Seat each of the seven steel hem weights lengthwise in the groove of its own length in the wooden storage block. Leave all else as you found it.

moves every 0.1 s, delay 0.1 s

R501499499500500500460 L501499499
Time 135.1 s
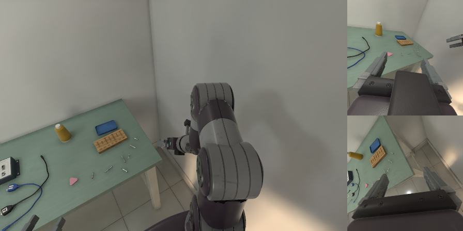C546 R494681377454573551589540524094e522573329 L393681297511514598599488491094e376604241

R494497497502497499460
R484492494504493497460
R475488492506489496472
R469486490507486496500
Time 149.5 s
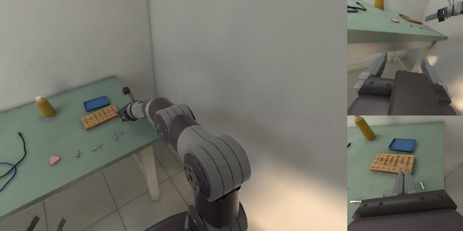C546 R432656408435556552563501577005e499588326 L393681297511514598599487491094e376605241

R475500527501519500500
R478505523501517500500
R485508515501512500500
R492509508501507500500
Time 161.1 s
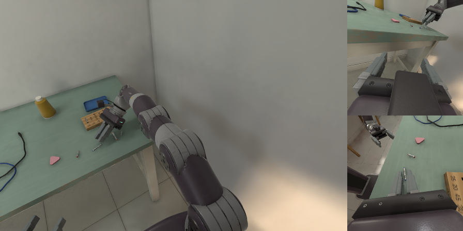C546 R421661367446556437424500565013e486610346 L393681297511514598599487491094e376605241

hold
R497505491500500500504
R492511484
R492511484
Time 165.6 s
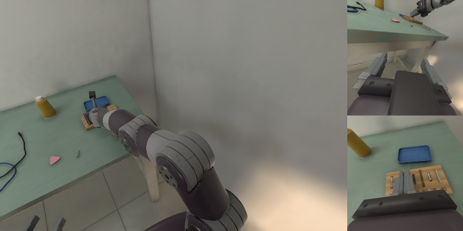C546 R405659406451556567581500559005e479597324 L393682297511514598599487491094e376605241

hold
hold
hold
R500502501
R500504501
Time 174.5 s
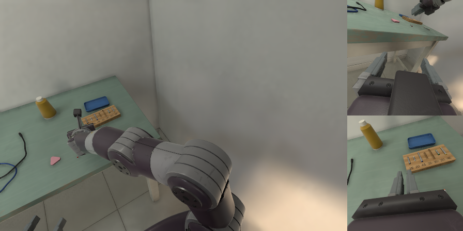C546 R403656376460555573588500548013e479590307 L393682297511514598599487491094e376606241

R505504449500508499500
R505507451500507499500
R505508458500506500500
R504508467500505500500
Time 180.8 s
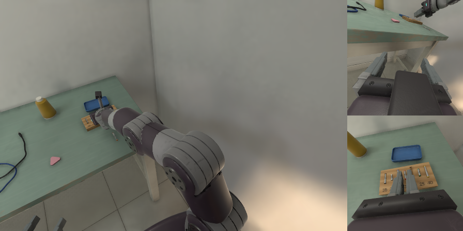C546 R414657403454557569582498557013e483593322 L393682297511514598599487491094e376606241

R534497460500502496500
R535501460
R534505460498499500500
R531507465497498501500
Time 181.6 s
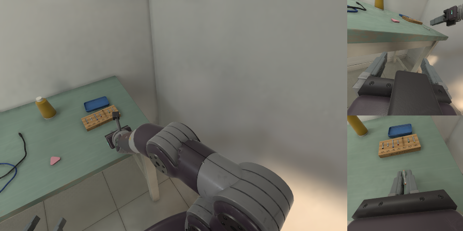C546 R437661376454560566582499558013e501580303 L393682297511514598599487491094e376606241

R504503497
hold
hold
R493506505500500500504
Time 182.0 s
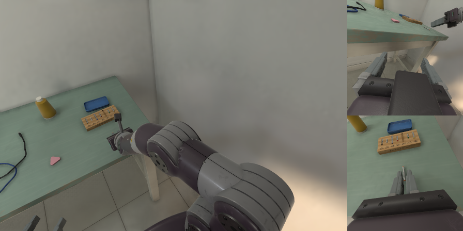C546 R438662375454561565581500558013e501579303 L393682297511514598599487491094e376606241

R486512511
R487512511
R493508508
R498503504500500501500
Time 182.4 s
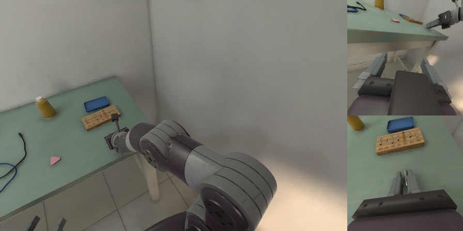C546 R433666379454561565581500558017e497583306 L393682297511514598599487491094e376606241

hold
hold
hold
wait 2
R501499500500500500483
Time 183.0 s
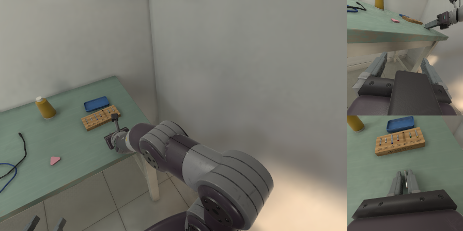C546 R433667380454561565581500558017e496584307 L393682297511514598599487491094e376606241

hold
hold
hold
R500494501
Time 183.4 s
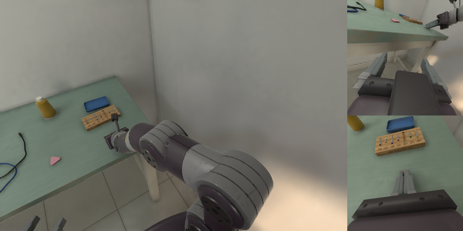C546 R433667380454561565581500558005e496584308 L393682297511514598599487491094e376606241

R498484505501500500500
R493478514
R486477525501501499500
R481482535
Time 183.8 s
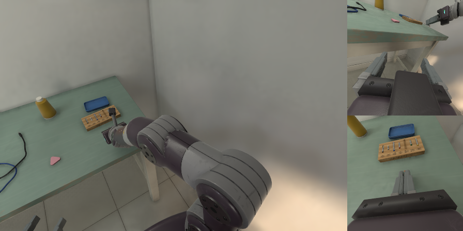C546 R430660384454560565582499558005e495581309 L393682297511514598599487491094e376606241

R478488539500501499500
R477493541
R477497541500499500500
R480501538500498501500
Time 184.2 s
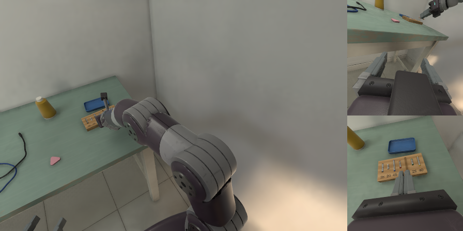C546 R419657402456562565582498557005e484580324 L393682297511514598599487491094e376606241

R484504530500498502500
R489506520
R494506512
R498505506
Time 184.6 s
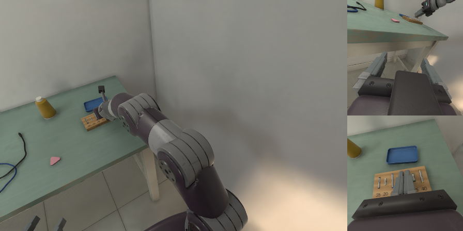C546 R414659411454561564581499559005e480585331 L393682297511514598599487491094e376606241

R500502502
R501500500500500501500
hold
hold
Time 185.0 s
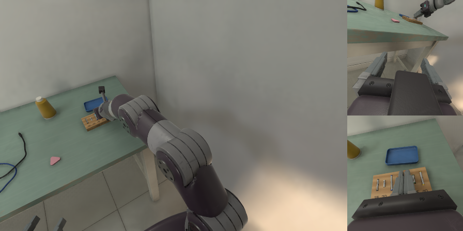C546 R414660412453561564581500559005e479587332 L393682297511514598599487491094e376606241

hold
R501502499
R501505499
R501505499
R501503500
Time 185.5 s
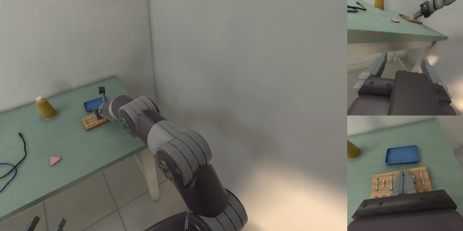C546 R413662412453561564581500559005e479589332 L393682297511514598599487491094e376606241

hold
hold
R502499499500499500500
hold
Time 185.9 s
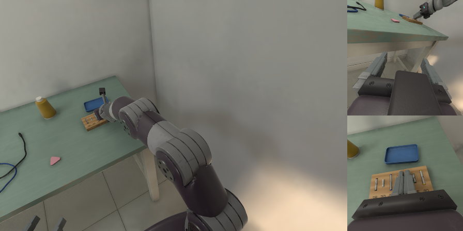C546 R413662413453561564581500559005e479589332 L393682297511514598599487491094e376606241

hold
R501499500500500500510
R501499500500500500508
R501498499
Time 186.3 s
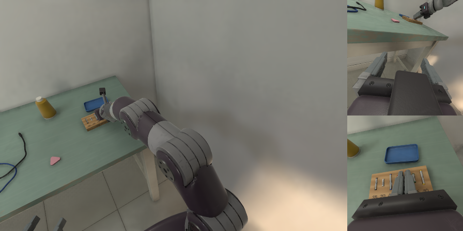C546 R413662412453561564580500559014e480589332 L393682297511514598599487491094e376606241

R502492498
R505484495
R518479483
R530480472
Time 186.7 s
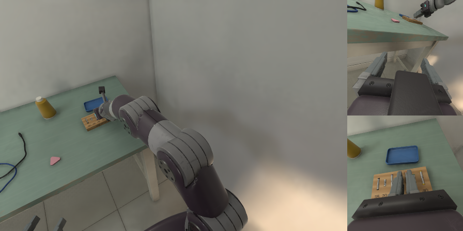C546 R415658411453561564580500559013e483584328 L393682297511514598599487491094e376606241

R524487477
R511496490
hold
hold
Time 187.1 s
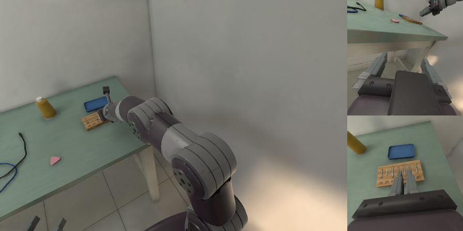C546 R422654404453561564580500559013e487581323 L393682297511514598599487491094e375606241

hold
hold
R502498499
R502498499
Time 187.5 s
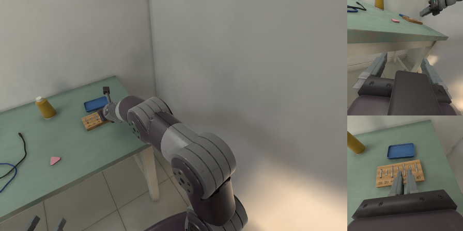C546 R422654404453561564580500559013e488581323 L393682297511514598599487491094e376606241

hold
hold
R502499500
hold
R505494495500500500540
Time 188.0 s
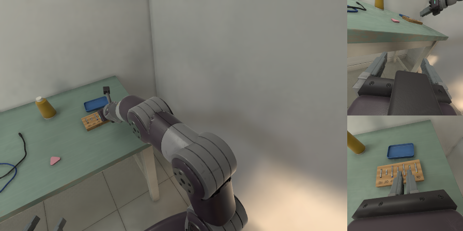C546 R422654404453561564580500559013e488581323 L393682297511514598599487491094e376606241

R510485487500500500540
R516478479499500500540
R520477474498500499522
R520480474
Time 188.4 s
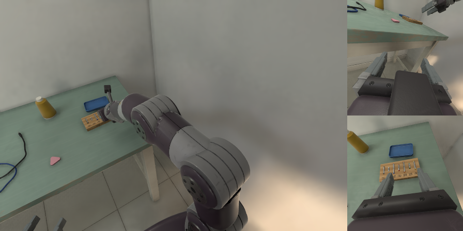C546 R427647398453561563580500559075e492575318 L393682297511514598599487491094e376606241

R519482476498500499500
R514488483
R507494492499500499500
hold
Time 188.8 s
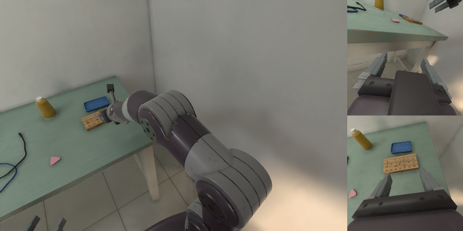C546 R433641389454563562580500559075e498566311 L393682297511514598599487491094e376606241

hold
hold
hold
hold
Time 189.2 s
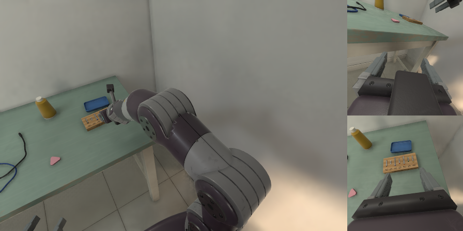C546 R433641389454564562580500559075e498565311 L393682297511514598599487491094e376606241

R501499500
hold
hold
R501499500
hold
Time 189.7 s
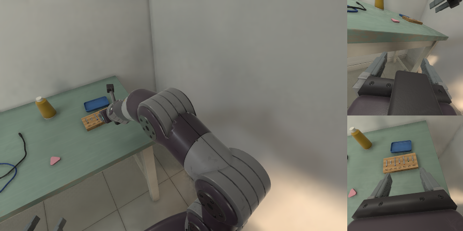C546 R433641389454564562580500559075e498565311 L393682297511514598599487491094e376606241

hold
hold
hold
hold
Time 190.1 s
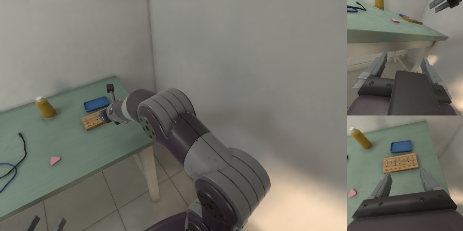C546 R433641389454564562580500559075e498565311 L393682297511514598599487491094e376606241

hold
hold
hold
hold
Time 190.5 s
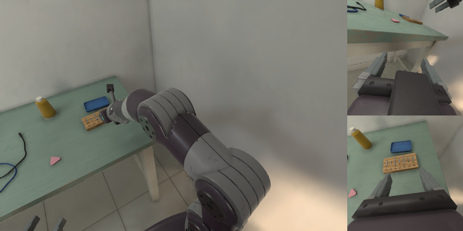C546 R433641389454564562580500559075e498565311 L393682297511514598599487491094e376606241

done
